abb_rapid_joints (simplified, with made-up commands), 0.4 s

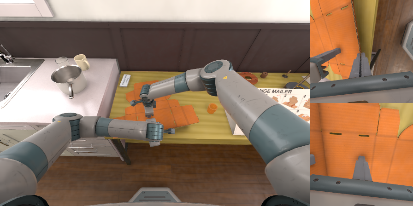R joints 77 1 -123 70 80 -53 -19, 624 40 815, 11 1 -99, 99 13 11, 0. L joints 49 18 -94 112 23 -97 16, 486 24 846, 42 9 -90, -88 -19 -43, 3. Torso joints 868. Base. Head 0 52. Camera 130 0 1586, 61 0 -79, 0 -100 0
T_ROB_R: MoveAbsJ [76.9,0.7,-122.8,69.9,80.0,-52.6,-19.0], v10, fine, tool0;
T_ROB_R: g_MoveTo 0.0;
T_ROB_L: MoveAbsJ [48.7,17.7,-94.2,111.5,22.6,-97.0,15.9], v10, fine, tool0;
T_ROB_L: g_MoveTo 2.6;
Set_torso [867.7];
Set_base [0.0,0.0,0.0];
Set_head [0.0,51.9];

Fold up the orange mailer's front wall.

T_ROB_R: MoveAbsJ [80.9,4.8,-120.9,74.0,83.3,-54.9,-24.9], v80, fine, tool0;
T_ROB_R: g_MoveTo 15.0;
T_ROB_L: MoveAbsJ [48.6,18.3,-94.7,112.7,22.6,-96.9,15.4], v20, fine, tool0;
T_ROB_L: g_MoveTo 0.3;
Set_base [-0.1,0.1,0.0];
